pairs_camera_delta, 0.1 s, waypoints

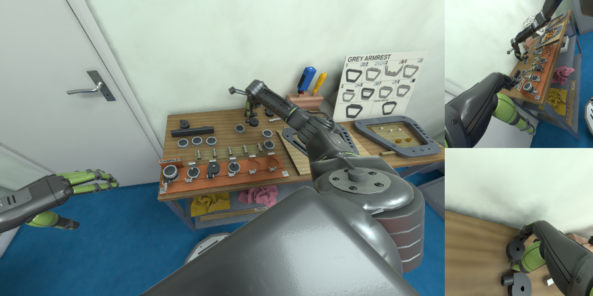R 149 -201 832, 0 62 79, 27 -76 60, 44, tips 15 16 124, 24 74 126, 6 76 125, -10 41 66, -22 40 59. L -304 131 350, 20 40 89, -61 77 -21, 96, tips 15 12 123, 21 -106 124, 4 -106 125, -13 -107 122, -28 -104 102. Base. Head -30 52. Camera 553, 0 -61 -79

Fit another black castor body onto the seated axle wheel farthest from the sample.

R: position x=+0 y=-1 z=-1 rotation rx=+0.1 ry=+0.1 rz=-0.7 grip=-19 thumb thumb_x=+4 thumb_y=+46 thumb_z=-17 index index_x=-3 index_y=-22 index_z=-6 middle middle_x=+0 middle_y=-21 middle_z=-7 ring ring_x=+0 ring_y=+0 ring_z=-3 little little_x=+1 little_y=+0 little_z=-2 | L: position x=+0 y=+0 z=+0 rotation rx=-0.1 ry=-0.5 rz=-0.6 | base forward=+0 left=+0 turn_left=+0.1 | head pan=+0.6 tilt=-0.4
